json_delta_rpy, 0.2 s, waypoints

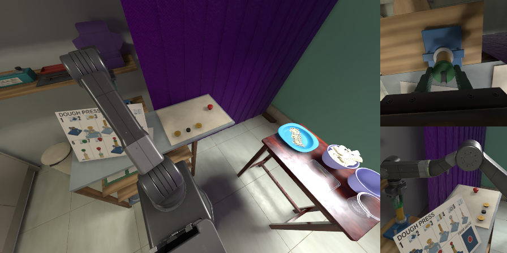R 764 119 203, 0 0 -100, -5 -100 0, 43. Base. Camera -101 -32 715, 56 -27 -78, -44 -90 0

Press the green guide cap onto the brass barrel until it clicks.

{"arm": {"position": {"x": 0.1, "y": -0.4, "z": -10.0}, "rotation": {"roll": 0.0, "pitch": 0.1, "yaw": 0.0}, "grip": 0.30}, "base": {"forward": -0.1, "left": -0.1, "turn_left": 0.0}}
